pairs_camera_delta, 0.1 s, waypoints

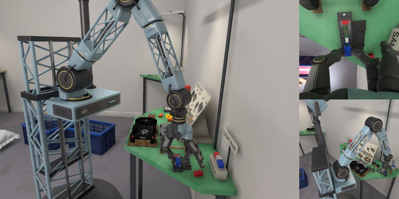R 130 263 904, 3 96 27, 98 2 -18, 14, tips 0 -24 175, 30 98 175, 0 13 177, -30 98 175. Camera 545, 2 -96 -28

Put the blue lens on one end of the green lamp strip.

position x=-1 y=+8 z=+3 rotation rx=+0.0 ry=-0.2 rz=-0.1 grip=-14 thumb thumb_x=+0 thumb_y=+18 thumb_z=-7 index index_x=+0 index_y=+0 index_z=+0 middle middle_x=+0 middle_y=-25 middle_z=-13 ring ring_x=+0 ring_y=+0 ring_z=+0
